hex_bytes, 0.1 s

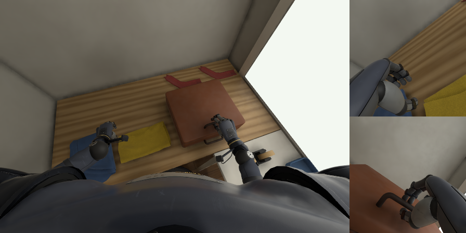R 213 639 290, -24 71 67, -23 -71 67, 15, tips 16 34 123, 23 64 124, 6 64 124, -10 40 64, -21 39 58. L -330 682 252, -6 98 19, 33 20 -92, 36, tips 15 -21 124, 21 -73 125, 4 -73 125, -13 -73 122, -28 -75 109. Base. Head 0 63. Camera 1589, 0 89 45, 100 0 0

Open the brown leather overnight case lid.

800800800800800800CA27F676F82580C84481680182B81F8007FE81F801800815800800800800800800A02800800800800800800800800800800800800800800800800800800800800
